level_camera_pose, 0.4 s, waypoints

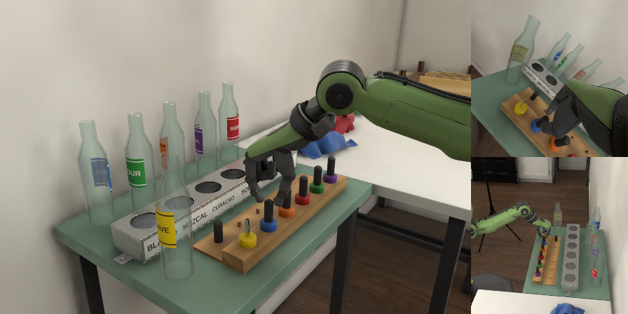R 51 327 610, 0 100 0, -90 0 43, 10, tips 15 29 124, 16 61 126, 6 45 62, -11 43 55. Base. Camera 1237, 0 38 92, 100 1 0
R513582403500600500410500543010t500500500i500500500m500500500r500500500 B500500500

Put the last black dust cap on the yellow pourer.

R505576402500600500408500540025t500490500i499514500m500498511r501497509
